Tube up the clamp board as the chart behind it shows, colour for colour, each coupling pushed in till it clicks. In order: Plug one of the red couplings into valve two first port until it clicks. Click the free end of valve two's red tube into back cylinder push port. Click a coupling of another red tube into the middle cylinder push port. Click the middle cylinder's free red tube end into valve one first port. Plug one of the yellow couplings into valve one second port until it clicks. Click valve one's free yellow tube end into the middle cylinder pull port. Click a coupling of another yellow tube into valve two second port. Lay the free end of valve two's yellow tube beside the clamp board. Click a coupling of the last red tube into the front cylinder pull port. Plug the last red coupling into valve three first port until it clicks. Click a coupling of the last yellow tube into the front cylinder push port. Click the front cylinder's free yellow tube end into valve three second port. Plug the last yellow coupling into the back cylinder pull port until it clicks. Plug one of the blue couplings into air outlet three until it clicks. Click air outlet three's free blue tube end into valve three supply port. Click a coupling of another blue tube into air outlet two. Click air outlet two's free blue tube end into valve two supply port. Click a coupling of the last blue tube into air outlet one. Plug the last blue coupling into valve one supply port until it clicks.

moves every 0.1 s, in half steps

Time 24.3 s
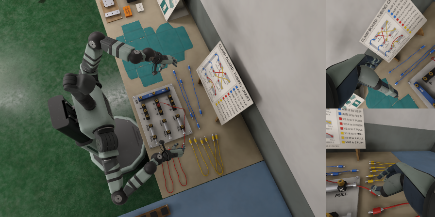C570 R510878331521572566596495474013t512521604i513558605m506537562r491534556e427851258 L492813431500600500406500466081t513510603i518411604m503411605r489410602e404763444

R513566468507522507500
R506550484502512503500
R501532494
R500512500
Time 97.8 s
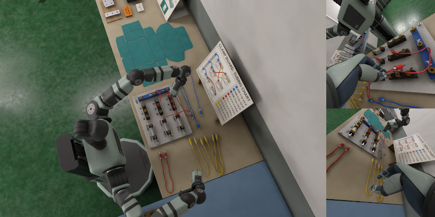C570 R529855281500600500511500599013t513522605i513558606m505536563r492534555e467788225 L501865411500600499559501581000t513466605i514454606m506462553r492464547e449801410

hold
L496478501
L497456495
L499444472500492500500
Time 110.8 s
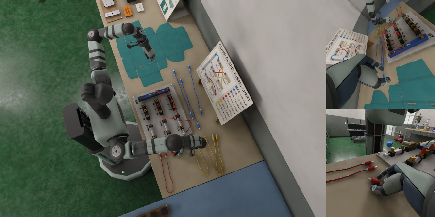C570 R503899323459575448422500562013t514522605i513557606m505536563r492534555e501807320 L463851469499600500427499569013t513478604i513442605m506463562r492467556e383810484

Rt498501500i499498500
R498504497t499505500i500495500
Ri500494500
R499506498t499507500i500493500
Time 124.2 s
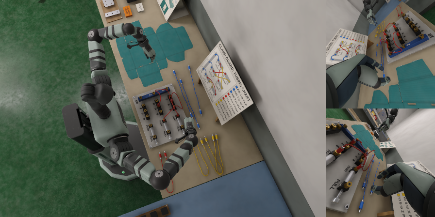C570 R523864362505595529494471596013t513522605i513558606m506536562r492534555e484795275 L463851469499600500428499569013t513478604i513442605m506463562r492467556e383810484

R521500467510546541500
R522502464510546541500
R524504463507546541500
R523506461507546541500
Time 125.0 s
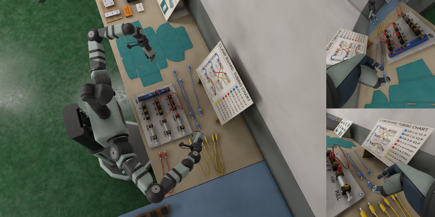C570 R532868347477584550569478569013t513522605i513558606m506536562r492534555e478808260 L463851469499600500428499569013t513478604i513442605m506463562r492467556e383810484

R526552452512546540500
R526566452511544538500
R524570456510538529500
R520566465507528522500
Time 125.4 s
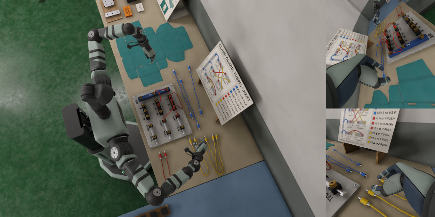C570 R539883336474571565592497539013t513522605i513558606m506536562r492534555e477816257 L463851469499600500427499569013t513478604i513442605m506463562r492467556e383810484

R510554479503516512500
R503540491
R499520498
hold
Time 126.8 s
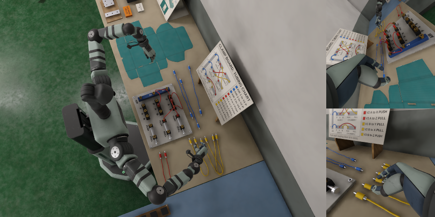C570 R540890334475570567594500535013t513522605i513558606m506536562r492534555e479819259 L463851469499600500427499569013t513478604i513442605m506463562r492467556e383810484

R484518530496504498500
R486530530
R489538524497502499500
R495536510
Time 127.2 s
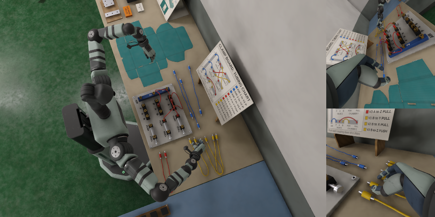C570 R537896340477572566594500533013t513522605i513558606m506536562r492534555e483820262 L463851469499600500427499569013t513478604i513442605m506463562r492467556e383810484

R497526502
R496514498
hold
hold
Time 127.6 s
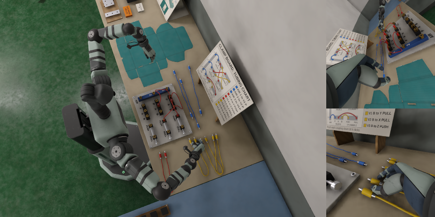C570 R537900341478572566594500533013t513522604i513558606m506536562r492534555e485821264 L463851469499600500428499569013t513478604i513442605m506463562r492467556e383810484

Ri500499499
R497504499t499501500i500497499
Rt499504500i500494500
R497506499i500496500
Rt499505500i500496500
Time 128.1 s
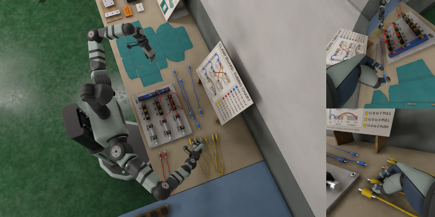C570 R537900341478572566594499533009t514524605i513554605m506536562r492534555e485821264 L463851469499600500427499569013t513478604i513442605m506463562r492467556e383810484

R496506498t499505500i500495500
Rt498505500
Rt498505500i500495500
Ri500493500
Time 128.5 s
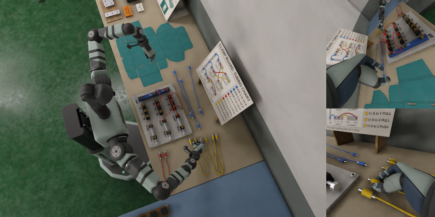C570 R538900341478572566594499533004t514527605i513552606m506536562r492534555e485821264 L463851469499600500427499569013t513478604i513442605m506463562r492467556e383810484

Rt499504498i501495498
R495506496498500501500t499509497i501490496m500500499r500500498
Rt500514495i502486494m500500497
R496506498r500500497
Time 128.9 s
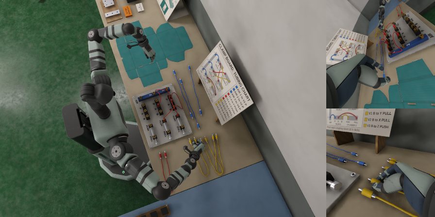C570 R537900341478572566594499533002t514528605i513550605m506537560r492534554e485821264 L463851469499600500427499569013t513478604i513442605m506463562r492467556e383810484

Rt500514495m500500497
R496502498m500500497r500500498
R496484498r500500498e492500491
R495460496499498498500
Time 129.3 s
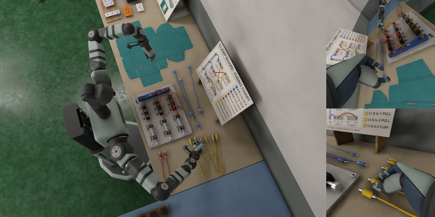C570 R537898341477572565594500533002t514529604i513550605m506537557r492534551e484821263 L463851469499600500427499569013t513478604i513442605m506463562r492467556e383810484

R497428495498494494500t500511496i502489496m500500497r500500498
R496408493497488488500t500507498i501493498r500500498
R496390493495480477500t500506498i501494498
R495380492494472468500r500501499
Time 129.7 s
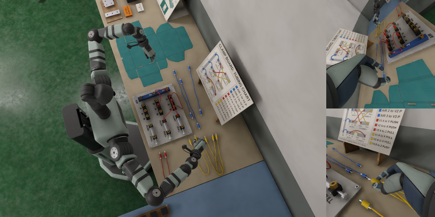C570 R537877340480577561589489544003t513528604i513550606m506537555r492534549e476816257 L463851469499600500428499569013t513478604i513442605m506463562r492467556e383810484

R490390485491466461500
R485410481490462456500m500500501
R473444506489458454500
R463476538489458454500
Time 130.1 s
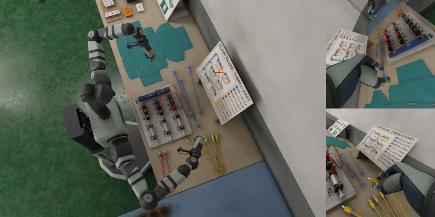C570 R534861338489585552569469566003t513528604i513550605m506537555r492535549e470813253 L463851469499600500428499569013t513478604i513442605m506463562r492467556e383810484

R462494556491458453500
R464500559491458453500
R464500559491458453500
R465498556492460455500
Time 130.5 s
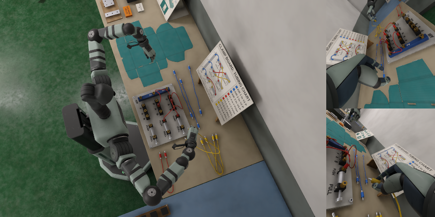C570 R526861352507590543526457586003t513528604i513550605m506537555r492535549e474808257 L463851469499600500427499569013t513478604i513442605m506463562r492467556e383810484

R467498555491460453500
R467500555491458453500e530476538
R468500557491458453500
R466502558492460455500
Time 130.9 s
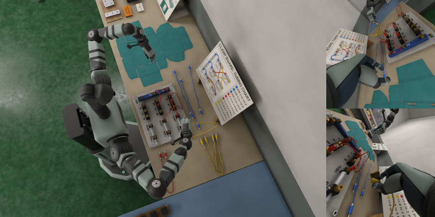C570 R521861363523588541488460591003t513528604i513550605m506537555r492535549e480802266 L463851469499600500427499569013t513478604i513442605m506463562r492467556e383810484

R464502562492460455500
R462500566491458453500
R455502574489458454500
R452506584490460456500
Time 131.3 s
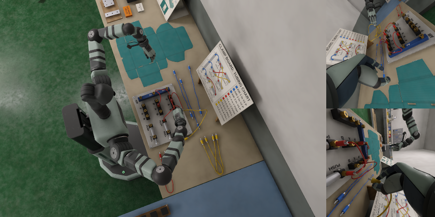C570 R512861381540579545445482581003t513528604i513550605m506537555r492535549e486793280 L463851469499600500427499569013t513478604i513442605m506463562r492467556e383810484

R452518591494464461500
R454532587495470467500
R463548567496480476500
R476556540497488485500t501507498i501493498e528526561
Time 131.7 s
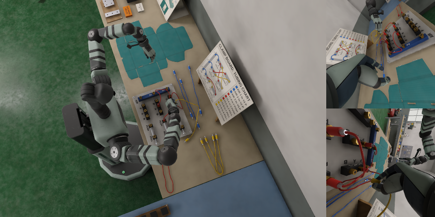C570 R505868397547572551428498570003t513528604i513550605m506537555r492535549e492790301 L463851469499600500427499569013t513478604i513442605m506463562r492467556e383810484

R489552517499492491500i501494498e525534534
R497540502
R498522497
hold
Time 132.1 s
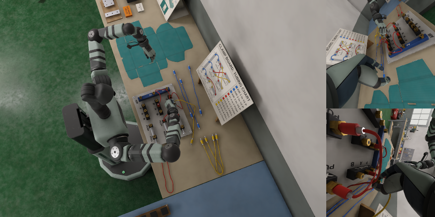C570 R503877400548571552426501567003t514528604i513550605m506537555r492535549e496796306 L463851469499600500428499569013t513478604i513442605m506463562r492467556e383810484

hold
R499498498
hold
hold
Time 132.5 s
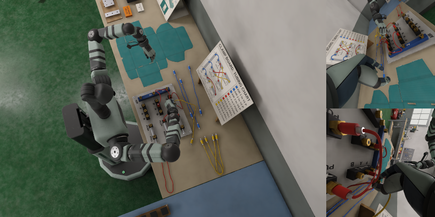C570 R503877400548571552426502567003t514528604i513550605m506537555r492535549e496796306 L463851469499600500427499569013t513478604i513442605m506463562r492467556e383810484

R499498496
hold
hold
hold
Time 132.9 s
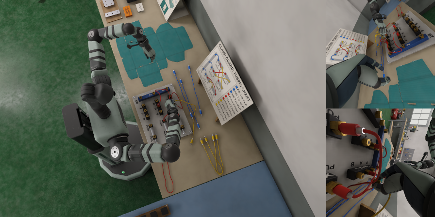C570 R503877400548571552426501567003t514528604i513550605m506537555r492535549e496796306 L463851469499600500427499569013t513478604i513442605m506463562r492467556e383810484

R499504496
R500508493
R500508493
R498508494
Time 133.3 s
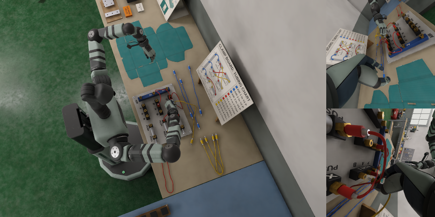C570 R504878399548571552426502567003t514528604i513550605m506537555r492535549e496797305 L463851469499600500427499569013t513478604i513442605m506463562r492467556e383810484

Rt499506498i501493498
R498500497
hold
hold
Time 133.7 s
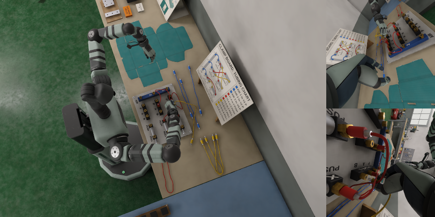C570 R503879399548571552426502567003t513528604i513550605m506537555r492535549e497797305 L463851469499600500428499569013t513478604i513442605m506463562r492467556e383810484

hold
R497504495508500495500
R495508492513500491500
R497510492510502493500
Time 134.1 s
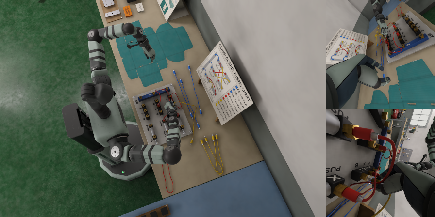C570 R503880398551566556426501567003t513528604i513550605m506537555r492535549e497800304 L463851469499600500427499569013t513478604i513442605m506463562r492467556e383810484

R497508495503500498500
R499506498
R499506498
hold
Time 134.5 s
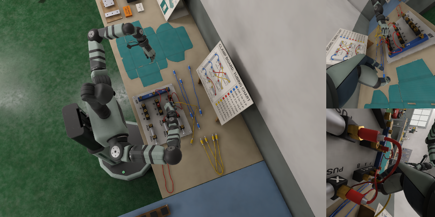C570 R503881398551565556426500567003t513528604i513550605m506537555r492535549e498801304 L463851469499600500428499569013t513478604i513442605m506463562r492467556e383810484

hold
Rt500507498
hold
R499500498500502500500t501510497i502490497
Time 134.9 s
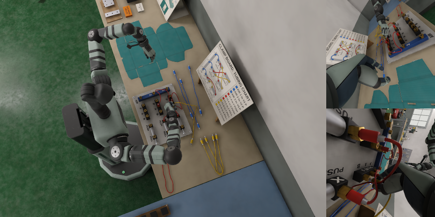C570 R503882398551565556426500567003t513528604i513550605m506537555r492535549e498801304 L463851469499600500427499569013t513478604i513442605m506463562r492467556e383810484

R499502498500510500500t502515495i503484494m500501499
R497504499500518500500t502521492i504479491r500501499
R497508499500522500500t502523491i504477490m500501498
R498510497500524500500t502523490i504476489r500501498
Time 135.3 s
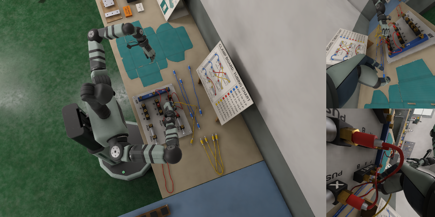C570 R503882398557565550434500575002t512530604i513550605m506538554r492536548e498801305 L463851469499600500427499569013t513478604i513442605m506463562r492467556e383810484

R498510497500524500500
R498512497500522500500
R499512496498514501500
hold
